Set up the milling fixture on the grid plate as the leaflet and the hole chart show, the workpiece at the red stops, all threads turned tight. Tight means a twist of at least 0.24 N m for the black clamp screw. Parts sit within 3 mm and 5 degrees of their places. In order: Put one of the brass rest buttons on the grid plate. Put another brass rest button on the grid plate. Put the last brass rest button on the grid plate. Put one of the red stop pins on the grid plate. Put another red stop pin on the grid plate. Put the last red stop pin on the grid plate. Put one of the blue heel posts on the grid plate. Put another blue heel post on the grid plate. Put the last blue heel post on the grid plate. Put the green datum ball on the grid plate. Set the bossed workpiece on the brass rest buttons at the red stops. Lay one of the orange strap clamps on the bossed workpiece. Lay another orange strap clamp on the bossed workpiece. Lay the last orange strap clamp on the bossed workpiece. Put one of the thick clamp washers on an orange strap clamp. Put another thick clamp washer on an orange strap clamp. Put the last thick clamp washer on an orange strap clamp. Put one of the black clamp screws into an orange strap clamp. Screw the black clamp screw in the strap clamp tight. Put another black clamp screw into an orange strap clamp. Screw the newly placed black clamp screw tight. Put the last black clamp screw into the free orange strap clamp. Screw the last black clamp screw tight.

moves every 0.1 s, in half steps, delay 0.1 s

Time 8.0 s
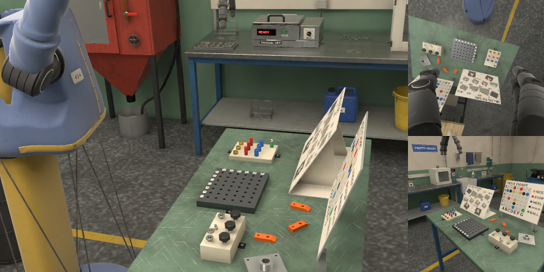C525 R505595670499600500514500599153t500408677i515590678m485590678e413502602

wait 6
R496496503
hold
hold
R500486514500504500500t500501500i500499500m500499500
R503474530500510500500t500510500i500490500m500490500
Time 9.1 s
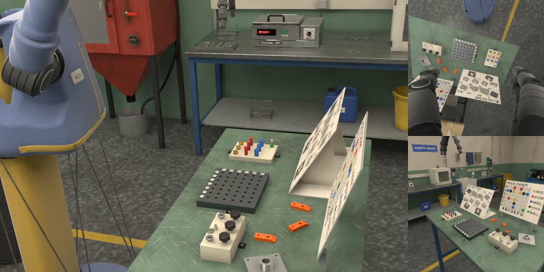C525 R505594670499600500514500599153t500408677i515590678m485590678e412502602

R506476560500520500500t500512500i500488500m500488500
R509486584500528500500t500510499i500489499m500489499
R514496599498532500500t500508499i500490499m500490499e529504580
R515498605498538500500t500507500i500489500m500489500e521500592
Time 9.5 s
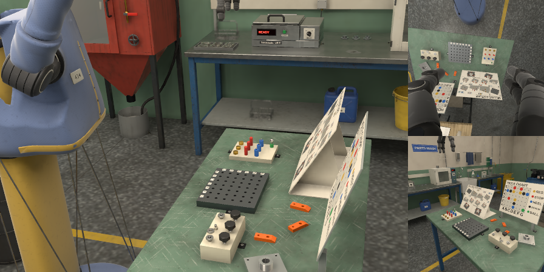C525 R507591683499600500530500595133t500421677i515576678m485576678e416503611

R513496607500540500500t500506500i500488500m500488500e530510584
R513496605502540500500t500507500i500488500m500488500e528514583
R515498603502542500500t500507500i500488500m500488500e523514590
R515502603500540498500t500508500i500488500m500488500e529522589
